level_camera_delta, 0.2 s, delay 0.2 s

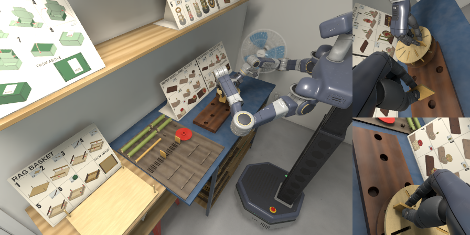R 381 842 1189, -1 100 -2, -98 -2 -19, 0, tips 15 38 125, 16 54 126, 6 44 69, -10 41 61, -21 40 55. L 276 751 1027, 0 100 0, -38 0 -93, 0, tips 15 -39 124, 16 -55 126, 7 -44 69, -10 -41 62, -21 -40 55. Base. Camera 990, -2 67 74, 100 2 0

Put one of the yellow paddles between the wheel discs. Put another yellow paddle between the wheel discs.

R499511500500500501500t501506498i501493498m500500500r500500500l501499500 L500500500500500500501t500495499i500504499m500500500r500500500l501500500 B500500500
